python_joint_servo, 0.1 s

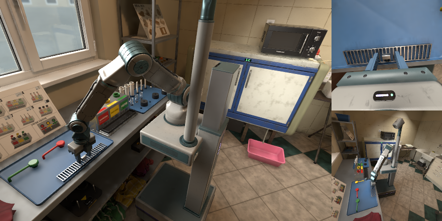R joints -84 47 -29 106 27 29 39, 332 446 831, 16 1 -99, 3 -100 0, 46. Torso joints 527. Base. Camera -289 776 1483, 41 -74 -52, -86 -51 5
arm.servo_j([-1.468, 0.820, -0.509, 1.843, 0.465, 0.508, 0.681])
arm.gripper.move(0.046)
torso.move(0.527)
base.move(0.000, 0.000, 0.000)

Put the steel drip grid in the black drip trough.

arm.servo_j([-1.468, 0.820, -0.511, 1.841, 0.464, 0.511, 0.682])
arm.gripper.move(0.006)
